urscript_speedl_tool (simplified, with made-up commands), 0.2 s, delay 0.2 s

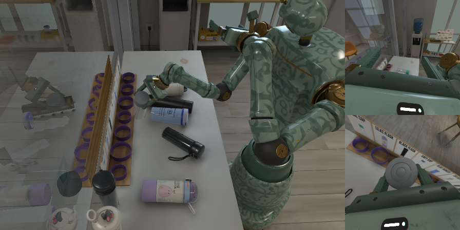R -131 835 938, -71 69 -11, -54 -44 72, 66. L 200 442 895, -32 7 94, 91 28 29, 110. Base. Camera 1074, 1 70 71, 100 -2 0

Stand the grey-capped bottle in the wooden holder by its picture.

right: speedl(in_tool([0.038, 0.250, 0.072, 0.03, 0.02, 1.00]), a=5)
right: rq_move(126)
left: speedl(in_tool([0.000, 0.000, 0.000, 0.00, 0.00, 0.00]), a=5)
left: rq_move(0)
set_base([0.000, 0.000, 0.00])
